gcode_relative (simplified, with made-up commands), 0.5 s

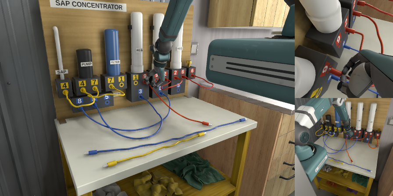R 712 -21 144, 48 55 -69, -3 -77 -64, 0, tips 16 38 106, 19 54 108, 7 43 74. Camera -136 478 404, 82 -48 -32, -51 -86 1

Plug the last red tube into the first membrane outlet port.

G91 G1 X10.8 Y-0.3 Z2.0
M100 (thumb) 0.7 4.7 -2.6
M100 (index) 0.5 -4.2 -2.6
M100 (middle) 0.0 0.1 -3.5
